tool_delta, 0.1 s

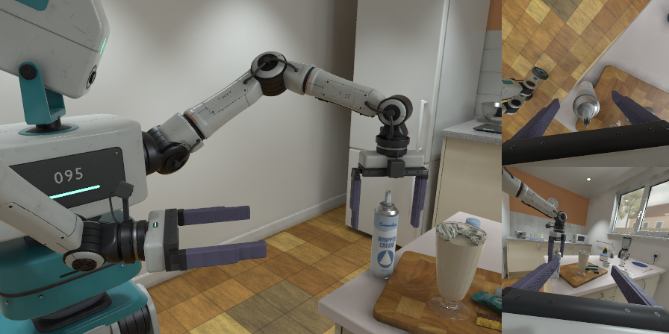R -7 293 592, 98 0 18, 18 0 -98, 128. L 302 396 829, 0 100 0, 100 0 1, 128. Camera 533, -1 30 96, 100 2 0

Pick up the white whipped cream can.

R500500500500500500500 L500501500500500500460
